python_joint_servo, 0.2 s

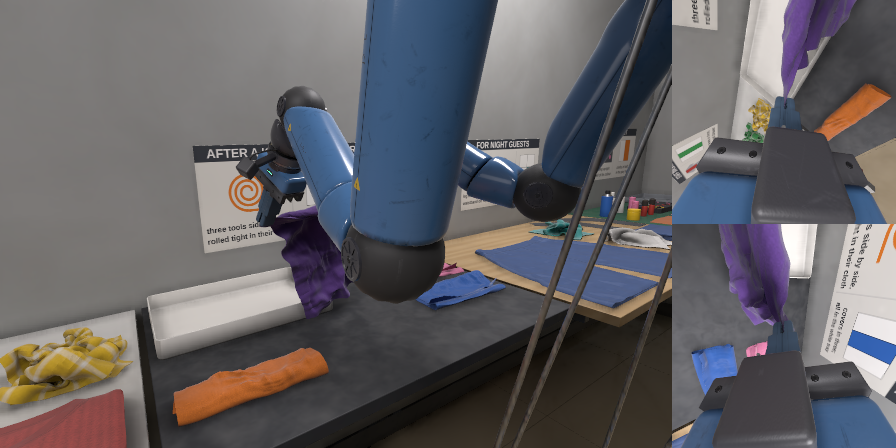R joints -17 18 106 -1 -89 -88, 613 -56 270, 54 15 -83, 80 20 56, 3. L joints -9 6 121 -13 -96 -72, 548 193 270, 54 14 -83, -80 -21 -56, 3. Torso joints 782. Base. Camera -105 424 388, 84 -50 -20, -52 -86 -4
right.servo_j([-0.298, 0.308, 1.844, -0.018, -1.558, -1.531])
right.gripper.move(0.003)
left.servo_j([-0.152, 0.112, 2.119, -0.219, -1.676, -1.249])
left.gripper.move(0.003)
torso.move(0.782)
base.move(0.000, 0.000, 0.000)

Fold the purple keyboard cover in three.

right.servo_j([-0.297, 0.305, 1.845, -0.024, -1.557, -1.531])
right.gripper.move(0.004)
left.servo_j([-0.154, 0.110, 2.117, -0.223, -1.675, -1.249])
torso.move(0.808)
